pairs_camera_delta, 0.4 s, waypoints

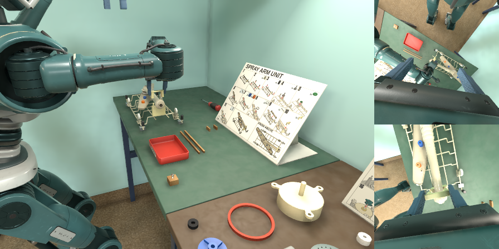R -131 -144 1038, -11 75 65, 92 -17 35, 56. L -238 -393 788, -2 90 43, -65 -33 68, 110. Base. Camera 466, 0 -91 -42

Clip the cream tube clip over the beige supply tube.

R: position x=+2 y=+0 z=+0 grip=-10 | L: position x=+0 y=+0 z=+0 | base forward=+0 left=+0 turn_left=+0.0
